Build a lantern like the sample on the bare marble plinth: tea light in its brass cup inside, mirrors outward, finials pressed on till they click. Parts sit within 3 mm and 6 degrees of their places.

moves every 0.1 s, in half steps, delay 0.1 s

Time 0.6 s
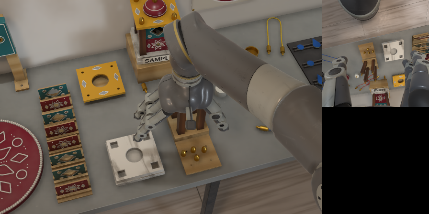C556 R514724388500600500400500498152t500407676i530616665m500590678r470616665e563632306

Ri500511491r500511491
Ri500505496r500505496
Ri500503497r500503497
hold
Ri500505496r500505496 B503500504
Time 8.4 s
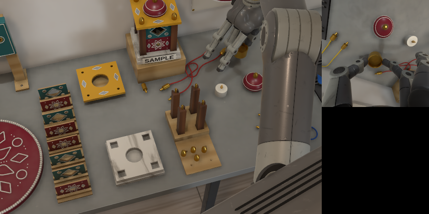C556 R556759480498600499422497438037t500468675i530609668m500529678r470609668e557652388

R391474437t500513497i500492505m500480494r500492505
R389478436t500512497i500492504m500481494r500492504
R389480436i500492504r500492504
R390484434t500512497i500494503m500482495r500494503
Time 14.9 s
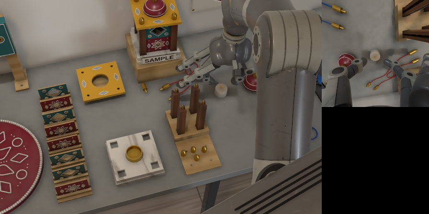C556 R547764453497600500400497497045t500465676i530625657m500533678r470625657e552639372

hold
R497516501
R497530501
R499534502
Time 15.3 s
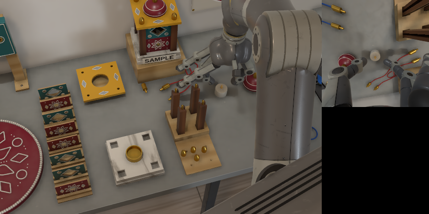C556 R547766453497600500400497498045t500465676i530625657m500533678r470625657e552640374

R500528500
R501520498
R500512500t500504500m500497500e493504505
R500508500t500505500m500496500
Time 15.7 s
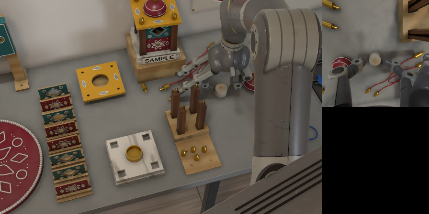C556 R547772454497600500400497498044t500465676i530625657m500533678r470625657e551642376

R500506500
Rt500505500m500496500
Rt500504500m500496500
Rm500496500
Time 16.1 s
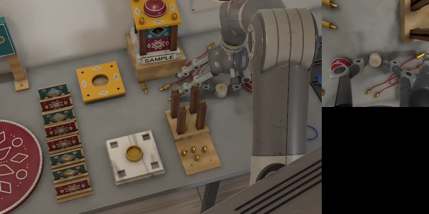C556 R547773454497600500400497498035t500470676i530625657m500528678r470625657e551642377

Rt500505499i500498502m500492498r500498502
R498498499t500513496i500493506m500481494r500493506
R498484499t500518493i500493506m500473489r500493506
R494466499t500516494i500492506m500477491r500492506
R469444498t500515495i500492506m500478492r500492506
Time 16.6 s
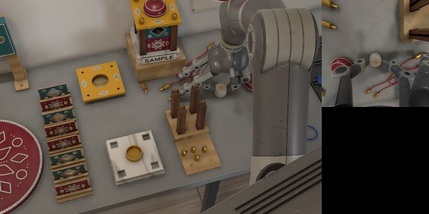C556 R546771453497600500400497498029t500473675i530619662m500526677r470619662e551641374

R438432496t500514496i500492506m500479493r500492506
R409436494t500513496i500492505m500480493r500492505
R391446488i500492505m500481494r500492505
R385460480500502500500t500512496i500492505m500482494r500492505
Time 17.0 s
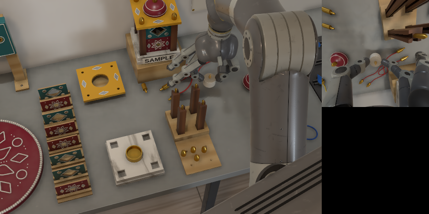C556 R531757452497600500400497498030t500473675i530609669m500526677r470609669e545637367

R384468472500504500500i500492505r500492505
R385476464500504500500t500512497i500492504r500493504
R387482451499504502500t500511497i500495502m500483495
R396492436499506502500
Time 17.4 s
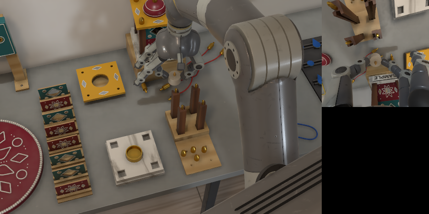C556 R502750443497600500400497501030t500473675i530598675m500526677r470599675e537635362

R410498420500510500500i500496501r500498501
R431506403500512500500m500484495r500498501
R453512390499514502500t500510497
R477518383499518502500m500485495
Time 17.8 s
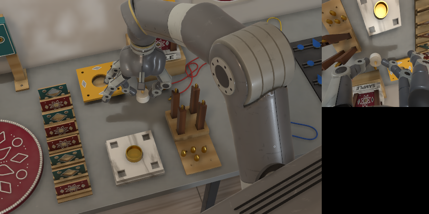C556 R487751425497600501400497509030t500473675i530594676m500526678r470598675e535631351

R494524383499520502500r500499500
R497528397499522502500m500486496
R497530417498524499500r500499500
R495528449498522499500t500509498r500498501
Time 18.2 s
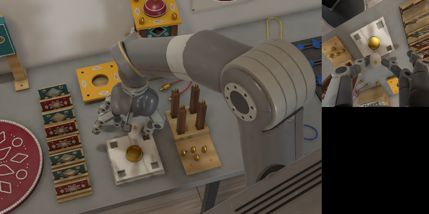C556 R485756401496600502403496526030t500473675i530594676m500526678r470596676e538627340

R495522476497518501500
R498512492497510501500
R498504499
Rt500508497m500488496
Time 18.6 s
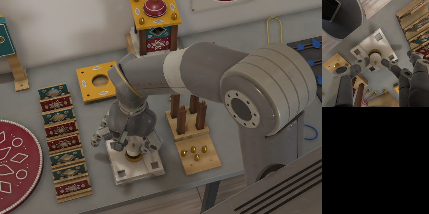C556 R484760396497600501407497536030t500473676i530594676m500526678r470595677e537627340

hold
Rt500507498m500489497
hold
R502504501t500508498m500487496
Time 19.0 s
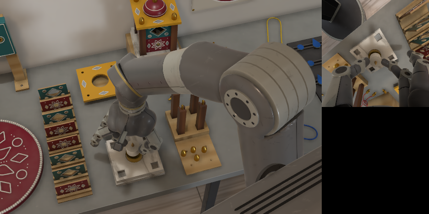C556 R484760396497600501407497536030t500473676i530594676m500526678r470595677e537627340

R502510501501500498500
R503514499
R501516498
R500516500
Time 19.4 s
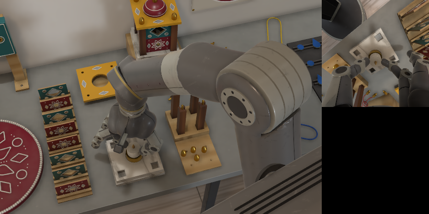C556 R485763396498600501407497536030t500473676i530594676m500526678r470595677e535628342

R499512502
R500508500
hold
hold
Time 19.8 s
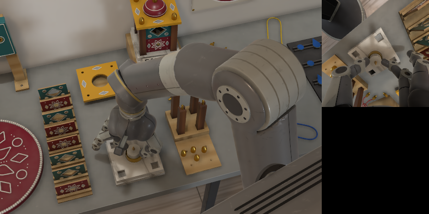C556 R484765396498600501407497536030t500473676i530594676m500526678r470595677e534628343

hold
R500502500t500504499m500494498
R500504500t500499500m500499500
Rt500498500m500501500
Rt500497500m500503500
Rt500496500m500504500
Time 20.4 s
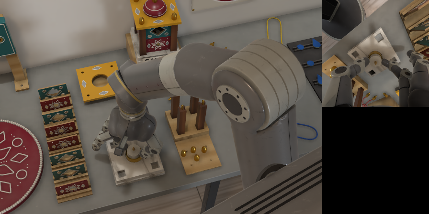C556 R484766396497600501407497536034t500470676i530594676m500528678r470595677e534628343

Rt500494500i500509496m500506500r500509496
Ri500519490m500504500r500517491
R500490500i500518490r500517490e497490498
R500474500i500516490r500514491e497476498
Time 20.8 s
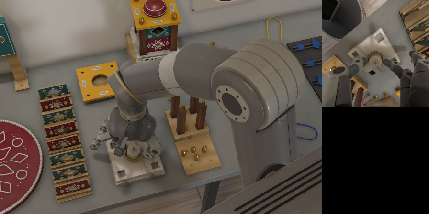C556 R484766396498600501407497536044t500465676i530607670m500533678r470606671e534628343

R500460500i500513491r500512491e501462498
R502454501i500510492r500510491e504458498
R502452501r500508493e505458496
R500456500i500503497e501460498
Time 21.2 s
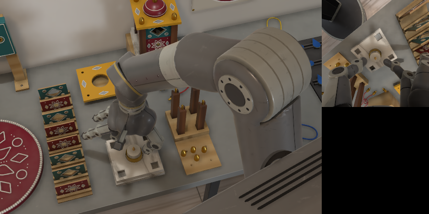C556 R485755396497600501407497536045t500464676i530623659m500533678r470622659e535619342

R500468500e495462504
R500486500i500501499e493476508
hold
hold
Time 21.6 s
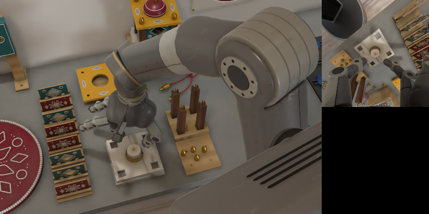C556 R484751396498600501407497536045t500464676i530624657m500533678r470625657e534613343

hold
hold
R512494507500510500500t500503500m500497500
R528488516500522500500t500511500m500489500
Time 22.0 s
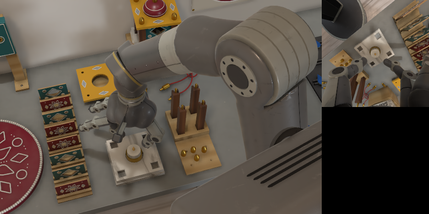C556 R485750397498600501408497539045t500465676i530624657m500533678r470625657e534613342

R553478528500542500500t500506499i500499501m500492498r500498502
R574468540500560500500t500502500i500501500m500498500r500500499
R586460547500572500500t500501500m500499500r500500499
R587456553500578500500t500510498i500496503m500487497r500497503
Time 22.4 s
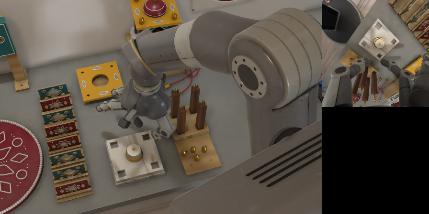C556 R500744405498600502433497574032t500471676i530625656m500526678r470623658e541611339

R576462548500568500500t500503500i500499500m500498500r500501499
R561470542501552498500t500505499i500501499m500494499r500499501
R542480531501534498500t500511497i500501499m500485495r500496503
R525490517500518500500t500502500i500505496m500498500r500503497
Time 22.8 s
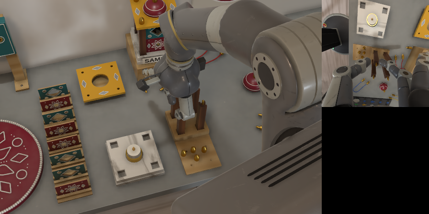C556 R513737414499600503467496594019t500476675i530620662m500519676r470620661e545610338

R511496509501508498500t500497502m500507503r500503497
Rt500494502r500504497
Ri500504496
hold
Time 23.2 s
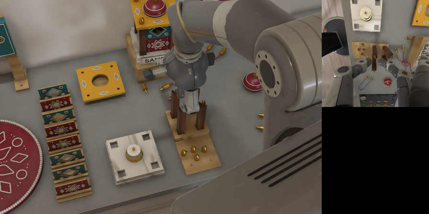C556 R516736416499600503472496596022t500476676i530622659m500522678r470619662e545610338

R500502500i500503497r500505496
R501518498i500505496r500505496
R501536498
R500542500499500502500i500502498r500502498
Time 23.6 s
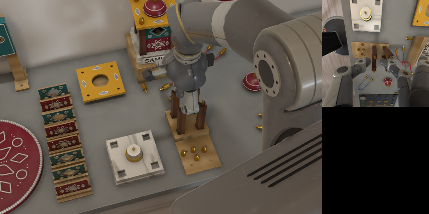C556 R516739415499600504472496596024t500475676i530624658m500522678r470623658e543611340

R500536500r500502498
R500524500
R500514500t500504500m500495500r500502498
R500510500t500505500
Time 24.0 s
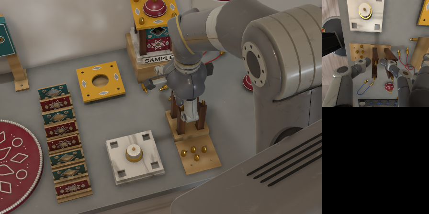C556 R516746416499600503472497596024t500475676i530625657m500522678r470622659e541612344

R500508500m500494500
Rt500505500
Rt500507497i500497502m500488495r500501499
Rt500514494i500493506m500477489r500498502
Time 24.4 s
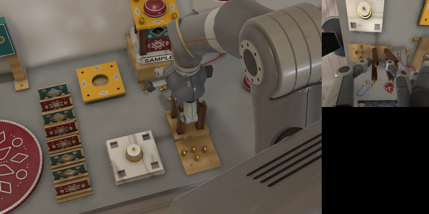C556 R516748416499600503472497596015t500480676i530624657m500518679r470621660e541612344

Rt500515494i500493506m500475488r500494505
R500496500t500513494i500492506m500478490r500492506
R500484500t500513495i500492506r500491506
R500470500i500492506r500493505
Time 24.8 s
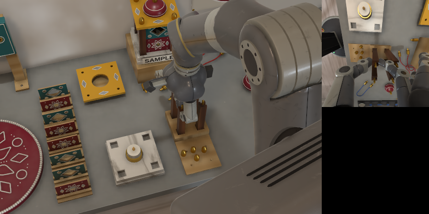C556 R516747415499600503472497596012t500481675i530615664m500516677r470614666e541612343

R500452500i500492505m500477490r500492505
R497440498i500492505r500492505
R486448485i500492505
R469462470i500492505r500495503
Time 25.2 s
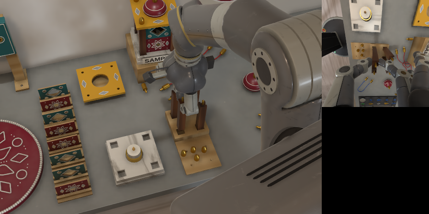C556 R515736415498600504472496596012t500481675i530606671m500516678r470605672e546610336

R446468450
R430472434
R422484423
R419498421
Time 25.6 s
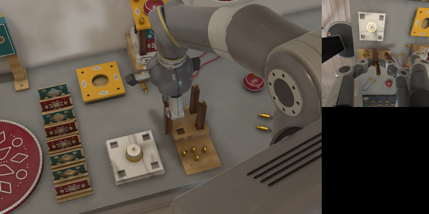C556 R502729403499600504472496596012t500481675i530599675m500516678r470601674e548609328

R416512426
R418524434
R429532447
R443532463
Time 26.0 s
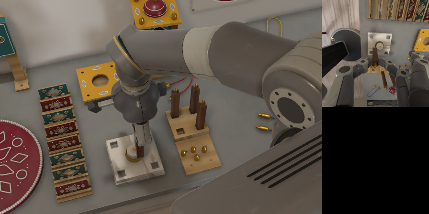C556 R484733387499600504472496596012t500481675i530599675m500516678r470601674e544609329

R462526478
R479520488
R491510495
hold
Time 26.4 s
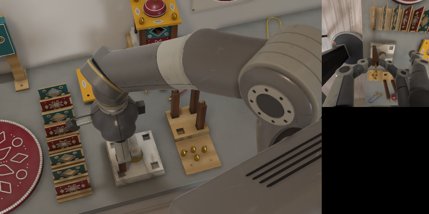C556 R477738382499600503472497596012t500481675i530599675m500516678r470601674e539610331

hold
Rm500478491r500499500
hold
hold
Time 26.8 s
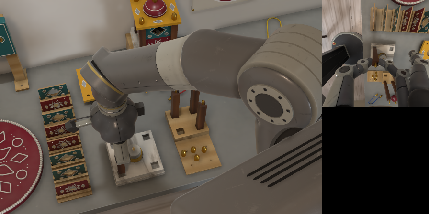C556 R477738382499600503472497596012t500481675i530599675m500516678r470600674e540610331

R501500503m500479491r500497501
Rt500512495
Rm500480491r500496501
Rr500497501
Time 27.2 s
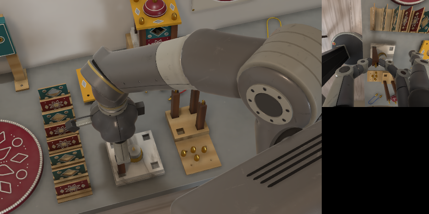C556 R477738382499600503472497596012t500481675i530599675m500516678r470595676e539610331

hold
hold
R498500496505500496500
R497502494508502491500
R496506495
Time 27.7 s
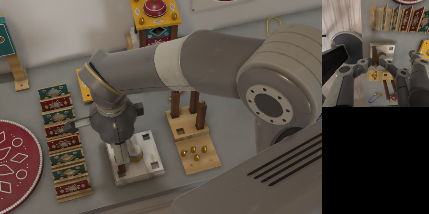C556 R476738382502600506473495596012t500481675i530599675m500516678r470594676e539610331

R498510499504500498500
R502512501
R501514498
R500518500
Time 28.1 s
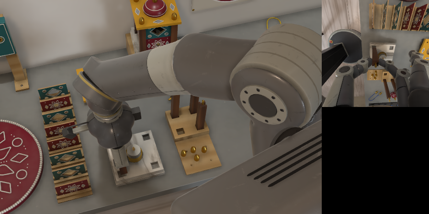C556 R476741382503600508472494596012t500481675i530599675m500516678r470594676e537611332

R500518500
R500514500
R503514499
Rt500514494m500477490
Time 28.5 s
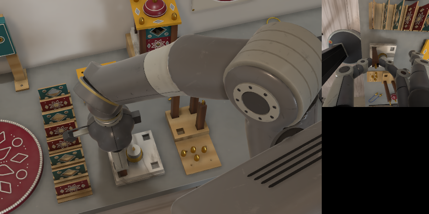C556 R476744382503600508472493596012t500481675i530599675m500516677r470594676e535611333

hold
R500502500
hold
Rt500511496m500482493
R502504501t500504499m500494498
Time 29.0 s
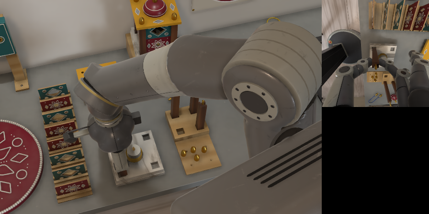C556 R476744382503600508473493596012t500481675i530599675m500516677r470594676e535611333

R502506501t500499500m500501500
Rt500498500m500502500
R500504500t500496500m500502500
hold
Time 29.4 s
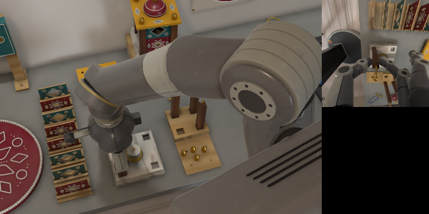C556 R476745382503600508473494596017t500479675i530599675m500519678r470594676e535611334

hold
Ri500510494m500502500r500511494
Ri500515491m500503500r500520489
Rt500499500i500519487r500520488
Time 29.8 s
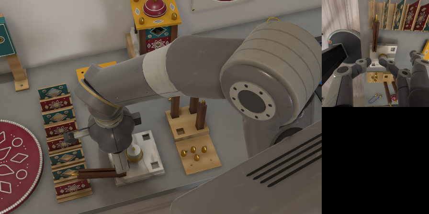C556 R476745382503600508472494596021t500477675i530607670m500521678r470604671e535611334

R500494500r500515490
R500478500i500510492r500511491
R503458502i500507494r500508494
R514440512r500506496
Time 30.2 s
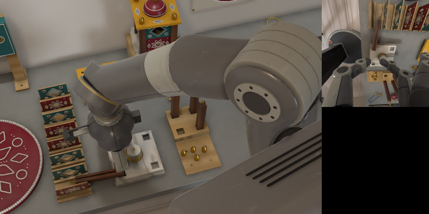C556 R476740382503600508472493596023t500476675i530622659m500522678r470621660e538610331

R531434527
R557448554497500501500r500501499
R578470577i500501499
R585494593497500501500r500502498
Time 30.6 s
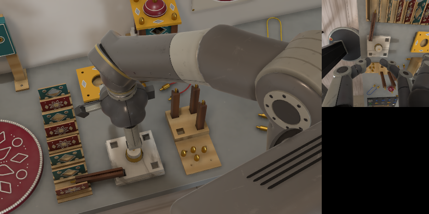C556 R488729393502600507472494596023t500476675i530624657m500522678r470622659e545609328

R581514600497500501500r500504497
R572524604496500502500
R564526606496500502500r500502498
R556524595499500502500
